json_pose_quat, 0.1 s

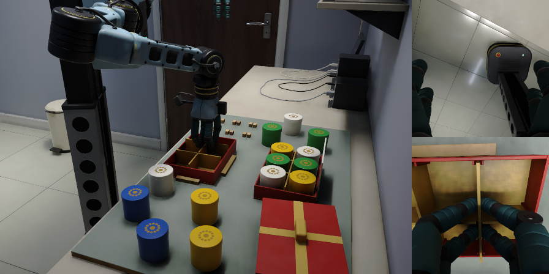R 299 -393 53, 0 -1 -100, 43 90 -1, 0, tips 19 -8 130, 19 6 131, -19 6 131, -19 -7 130. L 413 298 307, 0 0 -100, 0 -100 0, 112, tips 19 66 131, 19 -66 131, -19 -66 131, -19 66 131. Base. Camera 235 -1237 475, 7 90 -43, 100 -7 0
{"right": {"position": [0.299, -0.393, 0.053], "rotation": [0.001, 0.220, 0.976, -0.004], "gripper": 0.000, "thumb": [0.019, -0.008, 0.130], "index": [0.019, 0.006, 0.131], "middle": [-0.019, 0.006, 0.131], "ring": [-0.019, -0.007, 0.130]}, "left": {"position": [0.413, 0.298, 0.307], "rotation": [0.000, -1.000, 0.000, 0.001], "gripper": 0.112, "thumb": [0.019, 0.066, 0.131], "index": [0.019, -0.066, 0.131], "middle": [-0.019, -0.066, 0.131], "ring": [-0.019, 0.066, 0.131]}, "base": [0.000, 0.000, 0.000]}

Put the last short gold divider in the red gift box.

{"right": {"position": [0.299, -0.393, 0.050], "rotation": [0.000, 0.220, 0.976, -0.003], "thumb": [0.019, 0.007, 0.122], "index": [0.019, -0.019, 0.116], "middle": [-0.019, -0.018, 0.116], "ring": [-0.019, 0.017, 0.117]}, "left": {"position": [0.413, 0.298, 0.306]}}
